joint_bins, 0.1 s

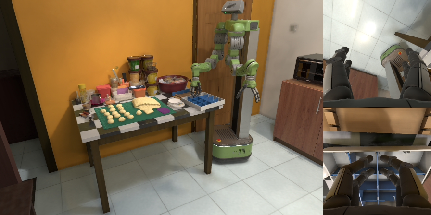R joints -49 18 41 40 139 122 -21, 423 200 49, 0 1 -100, -88 -47 0, 15, tips 18 -16 146, 18 15 146, -18 15 146, -18 -15 146. L joints 87 -22 80 58 66 -155 113, 103 588 138, 0 0 -100, 69 -72 0, 126, tips 18 74 147, 18 -74 147, -18 -74 147, -18 74 147. Torso joints 679. Base. Camera 853 2129 754, -5 -92 -39, -100 7 -4

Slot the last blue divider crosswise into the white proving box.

128 126 133 128 125 133 125 45 128 128 128 128 128 128 128 128 128 128 128 128 128 128 128 128 128 128 128 255 128 128 128 128 128 128 128 128 128 128 128 128 128 128 128 128
